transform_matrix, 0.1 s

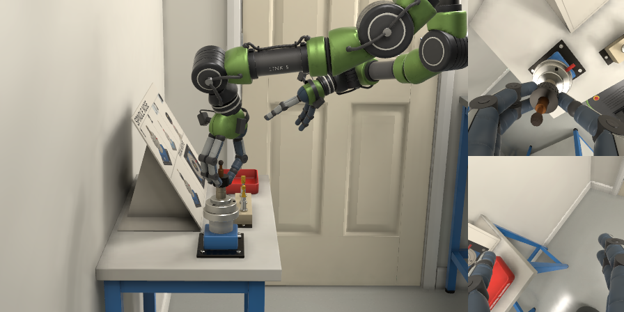R 377 -494 139, 58 -35 -74, -75 -57 -32, 126, tips 0 -75 146, 12 74 147, -12 74 147. L 628 69 157, 15 11 -98, -79 -58 -18, 23, tips 0 21 144, 12 -19 146, -12 -19 146. Base. Camera 789 1486 626, -13 -95 -28, -99 13 0
right matrix: 0.311 -0.753 0.580 0.377 -0.743 -0.573 -0.346 -0.494 0.593 -0.323 -0.738 0.139; gripper: 0.126; thumb: 0.000 -0.075 0.146; index: 0.012 0.074 0.147; middle: -0.012 0.074 0.147
left matrix: 0.591 -0.794 0.145 0.628 -0.807 -0.580 0.110 0.069 -0.003 -0.183 -0.983 0.157; gripper: 0.023; thumb: 0.000 0.021 0.144; index: 0.012 -0.019 0.146; middle: -0.012 -0.019 0.146
base: 0.000 0.000 0.000

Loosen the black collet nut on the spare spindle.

left matrix: 0.952 -0.300 0.058 0.629 -0.306 -0.937 0.170 0.068 0.004 -0.180 -0.984 0.158; gripper: 0.008; thumb: 0.000 -0.011 0.127; index: 0.012 0.006 0.135; middle: -0.012 0.006 0.135
